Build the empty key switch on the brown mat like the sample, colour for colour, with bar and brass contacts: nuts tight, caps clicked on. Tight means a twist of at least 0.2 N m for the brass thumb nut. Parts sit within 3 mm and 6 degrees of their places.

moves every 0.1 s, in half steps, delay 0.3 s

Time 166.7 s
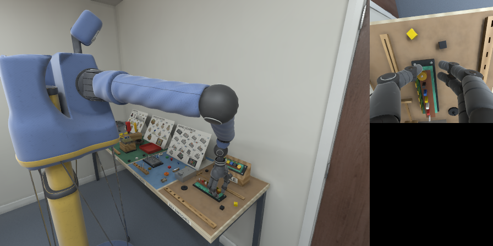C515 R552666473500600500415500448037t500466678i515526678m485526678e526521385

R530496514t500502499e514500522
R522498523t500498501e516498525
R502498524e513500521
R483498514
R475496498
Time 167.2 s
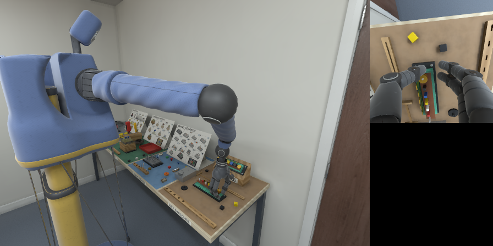C515 R555666473500600500415500447027t500476676i515526678m485526678e525521385

R471496485
R470496483
R479498484t500507498
R494498484t500509498
R515496495t500508498
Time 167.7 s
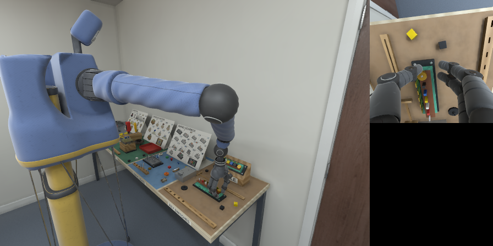C515 R551666472500600500415500448037t500467678i515526678m485526678e525521385

R530496511t500503499
R524498525t500499500
R501498526t500497501
R483496514
R476496497
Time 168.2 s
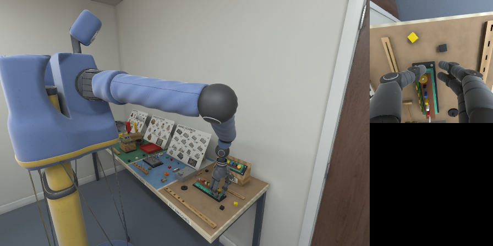C515 R554666473500600500415500447027t500476676i515526678m485526678e525521385

R473496487
R470496483t500504499
R474498488t500508498
R482498497t500510498
Rt500508498
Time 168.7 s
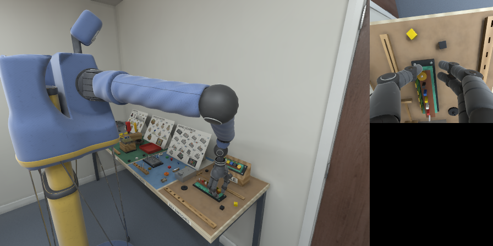C515 R551666473500600500415500448037t500466678i515526678m485526678e526521385

R495496504
hold
hold
R505496493t500499500
R515496490
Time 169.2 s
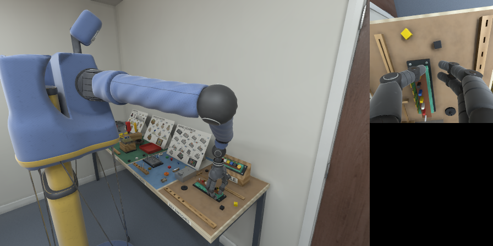C515 R549666472500600499415500448027t500476676i515526678m485526678e524521384

R525496502t500498501
R530498519t500498501e516498525
R512498526t500498501e516496525
R491496523
R477496507t500499500
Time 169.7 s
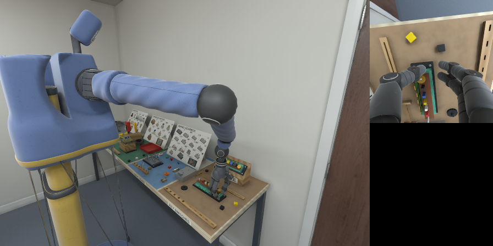C515 R553666472500600500415500447028t500475676i515526678m485526678e525521384

R474496491
R470496483
R472498482t500507498
R486498483t500510498
R505498488t500511497
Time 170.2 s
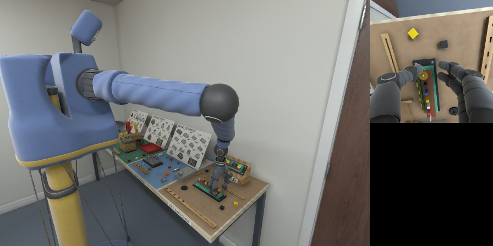C515 R552666474500600500415500448037t500466678i515526678m485526678e526521386

R524496503
R530498519t500500501
R512498526t500497501
R490498522
R478496505
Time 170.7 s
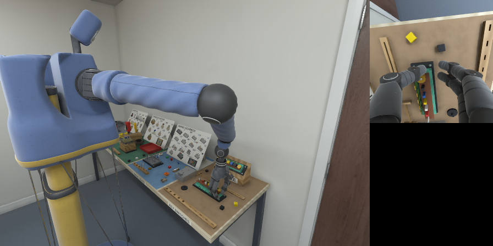C515 R553666472500600500415500447027t500476675i515526678m485526678e525521384

R474494491
R471496485
R471498485t500507499
R477498491t500510498
Rt500511498
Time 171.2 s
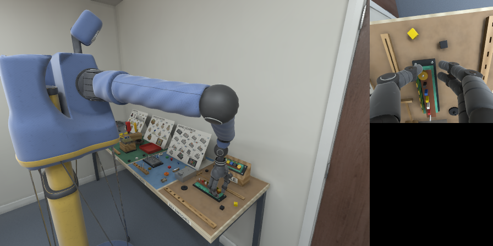C515 R552666474500600500415500448037t500466678i515526678m485526678e526521386

Rt500508498
Rt500504499
hold
R494496502
R499496498t500500499
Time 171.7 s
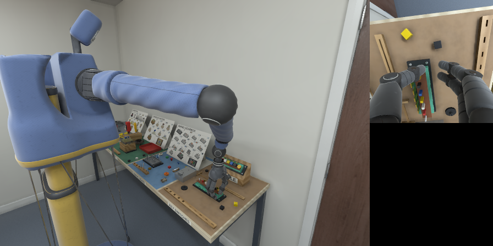C515 R549666472500600499415500448028t500475676i515526678m485526678e525521384

R509496489t500499500
R520496493t500498500
R530496511t500497501e511496516
R521498524t500497501e519500531
R501496528e514500522
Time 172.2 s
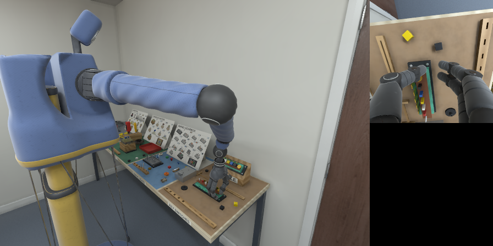C515 R551666471500600500415500447027t500477675i515526678m485526678e524521383

R482496516
R476496497
R473496487
R470496483
R477498483t500508498
